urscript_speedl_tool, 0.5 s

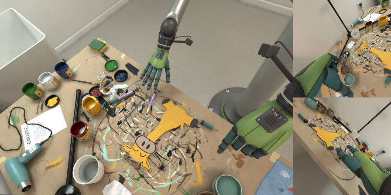R -38 692 517, -11 99 -11, -45 -14 -88, 49, tips 69 87 87, 34 146 93, 6 157 97, -23 148 94, -49 122 85. L 160 448 129, 0 100 0, 87 0 50, 72, tips 15 12 123, 15 -105 124, 6 -44 76, -10 -40 69, -21 -38 66. Camera 1492, -13 86 50, 99 15 0

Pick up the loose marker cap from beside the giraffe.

speedl(in_tool([0.000, 0.000, 0.000, 0.00, 0.00, 0.00]), a=5) # right
rq_move(106) # right
set_thumb([-0.017, -0.117, 0.066]) # right
set_index([-0.028, -0.046, 0.045]) # right
set_middle([-0.004, -0.155, 0.051]) # right
set_ring([0.010, -0.099, 0.054]) # right
set_little([0.011, -0.050, 0.038]) # right
speedl(in_tool([0.000, 0.000, 0.000, 0.00, 0.00, 0.00]), a=5) # left
rq_move(65) # left
set_thumb([0.000, 0.000, 0.000]) # left
set_index([0.000, 0.000, 0.000]) # left
set_middle([0.000, 0.000, 0.000]) # left
set_ring([0.000, 0.000, 0.000]) # left
set_little([0.001, 0.000, -0.004]) # left
